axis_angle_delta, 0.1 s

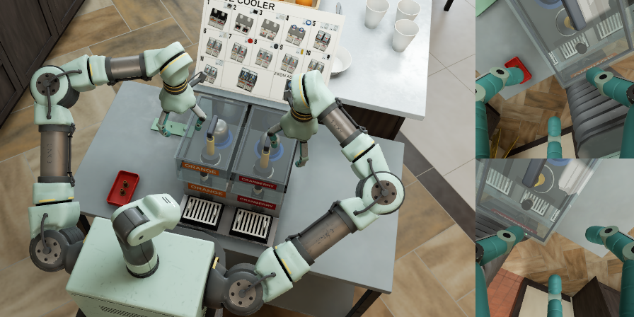R 453 -268 435, 0 2 -100, -2 -100 -2, 79, tips 0 -48 147, 41 24 147, -41 24 147. L 465 46 433, 1 -2 -100, -5 -100 2, 79, tips 0 48 146, 41 -24 146, -41 -24 147. Base. Camera -309 -235 1512, 54 8 -84, 21 -98 4

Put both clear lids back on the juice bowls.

right position: -5.3 -4.7 0.7; rotation: -0.17 0.99 -0.02 0.4; gripper: 7.9; index: 0.0 0.0 0.0; middle: -0.1 0.0 0.0
left position: -5.1 5.1 0.7; rotation: 0.38 0.91 0.15 0.5; thumb: 0.0 -0.1 0.0; index: 0.1 0.0 0.1; middle: 0.0 0.0 0.0
base: 0.0 0.0 0.0
